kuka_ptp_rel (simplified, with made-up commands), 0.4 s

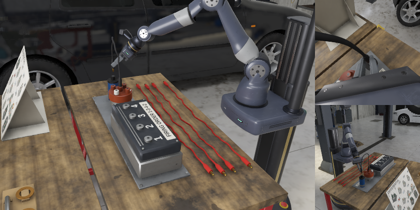R joints 36 44 73 17 19 -21, 619 -375 207, 62 -33 -71, -47 -88 -1, 15. Torso joints 508. Base. Camera 1002 1025 779, -36 -80 -49, -92 39 3

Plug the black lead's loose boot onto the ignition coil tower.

PTP_REL {A1 -0.33, A2 1.85, A3 0.77, A4 1.23, A5 -2.91, A6 -1.46}
GRIP(0.1)
